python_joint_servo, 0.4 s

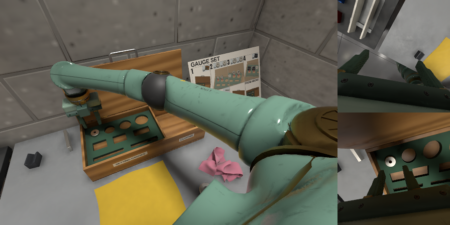R joints 79 6 -73 42 102 -106 87, 610 -110 145, 1 1 -100, -33 -94 -1, 41. L joints 78 66 -62 123 139 -131 104, 378 300 280, -1 0 -100, 0 -100 0, 110. Torso joints 389. Base. Head -42 45. Camera 110 -54 608, 52 -47 -71, -67 -74 0
right.servo_j([1.377, 0.112, -1.266, 0.737, 1.779, -1.858, 1.511])
right.gripper.move(0.041)
left.servo_j([1.358, 1.150, -1.084, 2.155, 2.431, -2.292, 1.820])
left.gripper.move(0.110)
torso.move(0.389)
base.move(0.000, 0.000, 0.000)
head.move(-0.734, 0.784)

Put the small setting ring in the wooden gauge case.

right.servo_j([1.333, 0.339, -1.271, 1.115, 1.850, -1.941, 1.689])
right.gripper.move(0.065)
left.servo_j([1.357, 1.151, -1.083, 2.154, 2.430, -2.291, 1.818])
